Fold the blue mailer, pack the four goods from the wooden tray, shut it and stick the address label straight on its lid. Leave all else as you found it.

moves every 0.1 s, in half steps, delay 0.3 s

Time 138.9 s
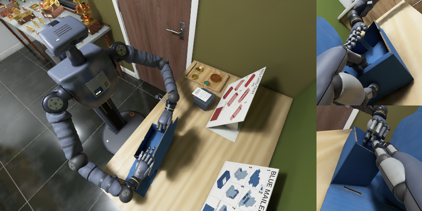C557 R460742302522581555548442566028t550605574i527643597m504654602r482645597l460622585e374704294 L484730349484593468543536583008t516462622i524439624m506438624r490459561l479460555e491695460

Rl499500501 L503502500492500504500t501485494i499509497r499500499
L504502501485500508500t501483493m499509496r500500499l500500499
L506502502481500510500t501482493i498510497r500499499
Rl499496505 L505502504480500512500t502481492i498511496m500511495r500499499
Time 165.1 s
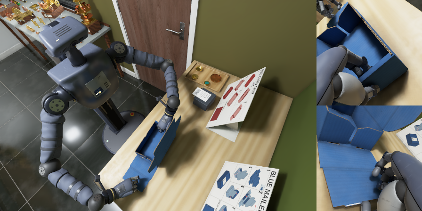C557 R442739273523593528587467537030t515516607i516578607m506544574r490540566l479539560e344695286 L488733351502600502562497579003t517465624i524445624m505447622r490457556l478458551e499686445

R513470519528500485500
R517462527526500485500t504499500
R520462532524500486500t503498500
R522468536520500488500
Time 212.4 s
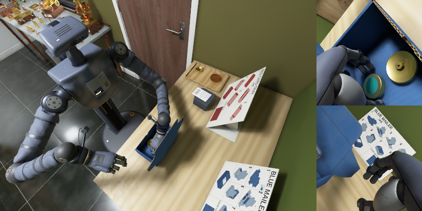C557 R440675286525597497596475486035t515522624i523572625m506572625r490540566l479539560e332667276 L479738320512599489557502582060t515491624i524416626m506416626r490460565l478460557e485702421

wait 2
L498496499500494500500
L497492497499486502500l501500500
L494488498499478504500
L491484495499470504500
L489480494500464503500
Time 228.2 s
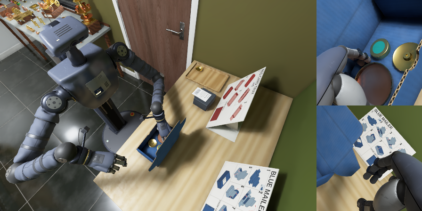C557 R440675286525597497596475486035t515522624i523572625m506572625r490540566l479539560e332667276 L487739338500600499465501594094t515506624i524398625m506395625r490459560l478460554e481710440

Lr500500502l500500502
hold
hold
Lr500501501l501501501
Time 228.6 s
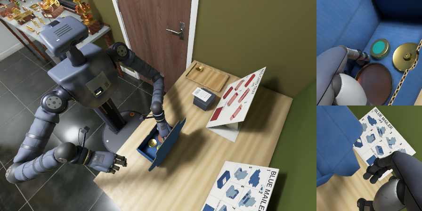C557 R440675286525597497596475486035t515522624i523572625m506572625r490540566l479539560e332667276 L487739338500600499465501594096t515512623i524395624m506394625r490459564l478460557e481710440

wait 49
L500482500
L500460500
L500434500
L500416503
L504408514
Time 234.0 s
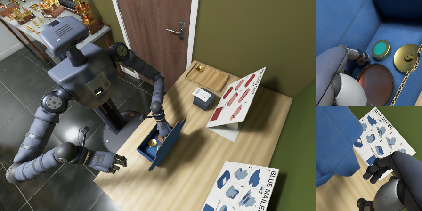C557 R440675286525597497596475486035t515522624i523572625m506572625r490540566l479539560e333667276 L487736338500600499465501594096t515512623i524395624m506394625r490460566l479461559e481709439

L511416530t500491501i500507501m500504500
L521448559t500490501i500513501m500512500
L529480584i500507500m500512500
L533496595t500494500i500504500m500505500
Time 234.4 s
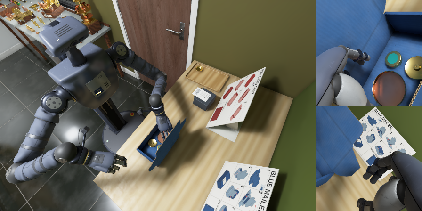C557 R440675286525597497596475486035t515522624i523572625m506572625r490540566l479539560e332667276 L487718340501600498465502594096t515511623i524395625m506394625r490460566l479461559e486705436

L534498596t500497500
L534498593502498501500t500493501i499504500m500502500r500500499l500500499
L537498593502492501500t500498500i500502500r500500501l500500501
L541500591500488500500t500495500i500501500m500502500r500500499l501500500
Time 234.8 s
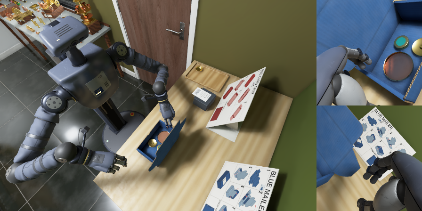C557 R440675286525597497596475486035t515522624i523572625m506572625r490540566l479539560e332667276 L494713358501600498465502594080t515500624i524406625m506405625r490460566l479461559e489701451

L545500590500484500500t500502500m500502500r500500501l500500501e485450599
L546502588502478501500t500502500m500501500
L548502587502474501500
L549502585500472500500
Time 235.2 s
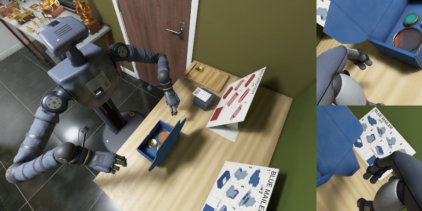C557 R440675286525597497596475486035t515522624i523572625m506572625r490540566l479539560e332667276 L502713378500600498459502591073t515496624i524408625m506407625r490460566l479461560e487694474

L550502583500472500500
L544502575500476500500
L537502565501480498500
R500500500 L535502558501482498500e479448535
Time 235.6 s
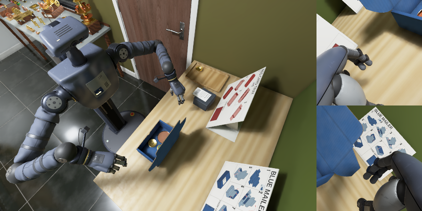C557 R440675286525597497596475486035t515522624i523572625m506572625r490540566l479539560e333667276 L513713397500600499442501581075t515498624i524408625m506408625r490460566l478461560e482681493

L538500560500480500500e465504526
L541502570502476501500e455542523
L544504578502474501500e453548518
L547502584501474498500
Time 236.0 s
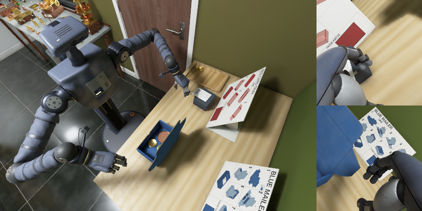C557 R440675286525597497596475486035t515522624i523572625m506572625r490540566l479539560e333667276 L521713411501600499430502572075t515498624i524408625m506408625r490460566l478461560e477665504

L549502588501472498500
L549502588501472498500
L551502586502472501500
L552502588502472501500
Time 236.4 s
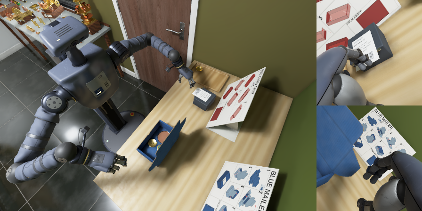C557 R440675286525597497596475486035t515522624i523572625m506572625r490540566l479539560e333667276 L532714428501600499418502557075t515498624i524408625m506408625r490460566l478461560e467675508

L551502586501472498500
L552502585501472498500e493502502
L552502585501472498500e500494503
L551502586501472498500
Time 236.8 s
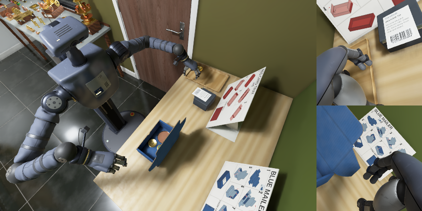C557 R440675286525597497596475486035t515522624i523572625m506572625r490540566l479539560e333667276 L543714448501600499407501538075t515498624i524408625m506408625r490460566l478461560e461681509

L549504585500472500500
L550504583500472500500
L547518581503476500500
L541540573503484500500
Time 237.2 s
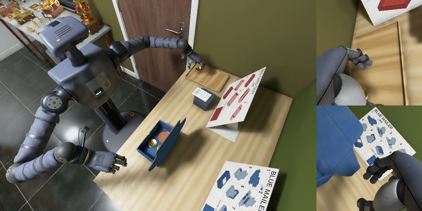C557 R440675286525597497596475486035t515522624i523572625m506572625r490540566l479539560e333667276 L554715467501600499402501517075t515498624i524408625m506408625r490460566l478461560e460681510

L532546555501492498500
L519540537e504498498
L509524518
hold
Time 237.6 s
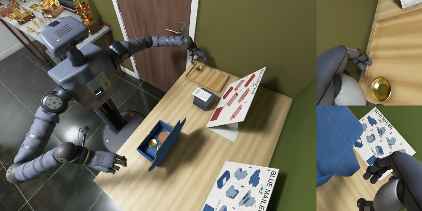C557 R440675286525597497596475486035t515522624i523572625m506572625r490540566l479539560e333667276 L564721483501600500400501502075t515498624i524408625m506408625r490460566l478461560e463680509

hold
L500500500
hold
L500506500
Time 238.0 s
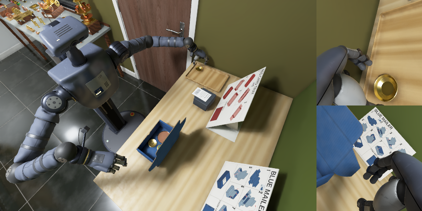C557 R440675286525597497596475486035t515522624i523572625m506572625r490540566l479539560e333667276 L566725487501600500400501502075t515498624i524408625m506408625r490460566l478461560e463680508

L500514497
L500528497
L500542497
L500542497
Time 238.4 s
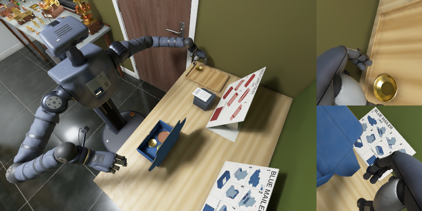C557 R440675286525597497596475486035t515522624i523572625m506572625r490540566l479539560e333667276 L566726487502600500400502502075t515498624i524408625m506408625r490460566l478461560e463680508

L500534497
L500524500
L499518502
L500510500
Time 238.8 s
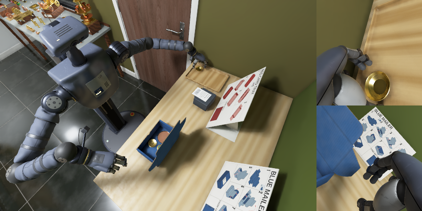C557 R440675286525597497596475486035t515522624i523572625m506572625r490540566l479539560e333667276 L566734486501600500400501502075t515498624i524408625m506408625r490460566l478461560e463682507

L500504500
hold
Lt500495500i500505500m500505500
L500500500t500488500i500512500m500512500
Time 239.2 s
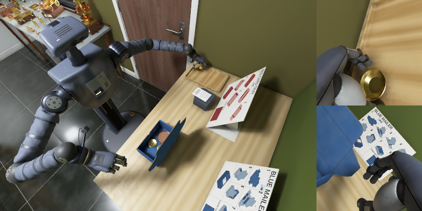C557 R440675286525597497596475486035t515522624i523572625m506572625r490540566l479539560e333667276 L566737486502600500400502502075t515498624i524408625m506408625r490460566l478461560e463684506

Lt500488500i500512500m500512500
Lt500499500i499500500m500501500
Lt500495500i500502500m500502500r500500498l501500498
Lt500494500m500502500r500500497l501500497
L500498500r500500497
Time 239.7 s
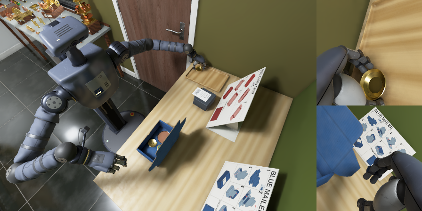C557 R440675286525597497596475486035t515522624i523572625m506572625r490540566l479539560e333667276 L566737486502600500400502502056t515489624i524418626m506418625r490460566l478461560e463684506

L500490500t500495500i500503500m500504500r500500497l500500497
L500478500i500504499m500504499r500500497
L500458500t500495499m500504499r500500497l500500498
L500446500t500495499i500504500m500503499r500499498l500499498
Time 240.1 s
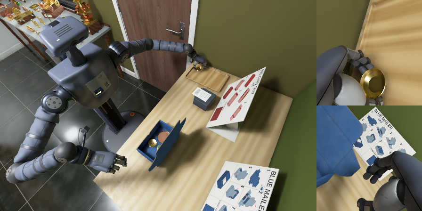C557 R440675286525597497596475486035t515522624i523572625m506572625r490540566l479539560e333667276 L566737486502600500400502502052t515486625i524419626m506419625r490460564l479461557e463684506

L500452500t500495499m500503500
L498466499r500499499
L500482500i499503500m500503500l500499499
hold
